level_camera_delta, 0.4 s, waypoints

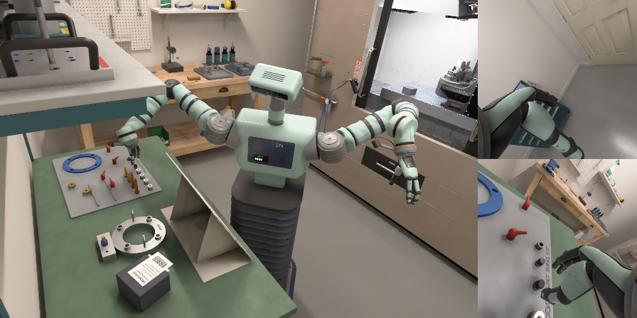R -469 817 1376, 1 100 0, 1 0 100, 38, tips 12 14 105, 20 65 105, 5 65 105. L 539 577 836, 0 100 0, -18 0 98, 81, tips 13 10 103, 18 -89 104, 3 -90 105. Base. Camera 882, 2 50 87, 100 -5 0

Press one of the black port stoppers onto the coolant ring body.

R499524498501500501490t501506500i500497501m500495500 L500500500500500500500 B500500500
